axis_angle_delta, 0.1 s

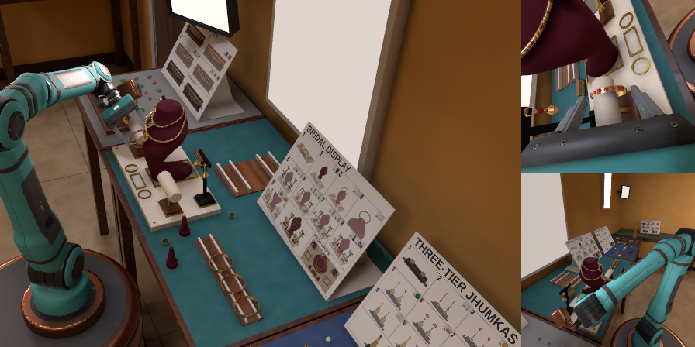R 308 289 100, 59 -47 -66, -81 -30 -51, 78. Camera 473 -1267 1125, 12 79 -60, 99 -11 6

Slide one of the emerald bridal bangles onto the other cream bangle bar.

position: -2.5 1.0 2.8; rotation: 0.48 -0.84 -0.24 0.1
